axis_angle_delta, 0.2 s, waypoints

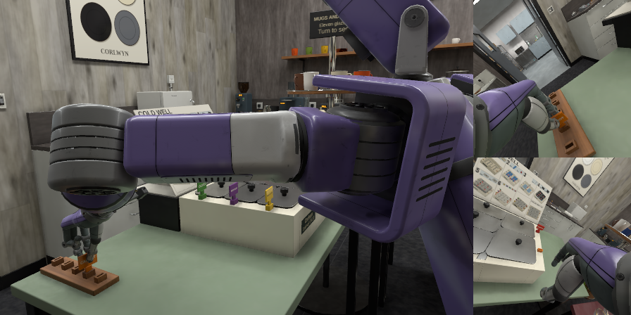R 434 -401 243, 17 -2 -99, 98 -9 17, 32, tips 16 15 124, 15 80 125, 6 44 75, -10 40 66. L 619 394 68, 12 5 -99, -93 -35 -12, 1, tips 15 -36 125, 24 -51 126, 6 -53 126, -10 -40 66. Base. Camera -158 569 426, 77 -61 -19, -63 -78 -2

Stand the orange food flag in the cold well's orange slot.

right position: 0.0 0.0 0.0; gripper: 3.2; thumb: 0.0 0.0 0.0; index: 0.0 0.0 0.0; middle: 0.0 0.0 -0.1; ring: 0.0 0.1 -0.1
left position: 0.0 0.0 0.0; gripper: 0.0; thumb: 0.2 -1.4 -0.5; index: -0.2 0.9 -0.3; middle: -0.1 0.6 -0.4; ring: 0.0 0.0 -0.2
base: 0.0 0.0 0.0
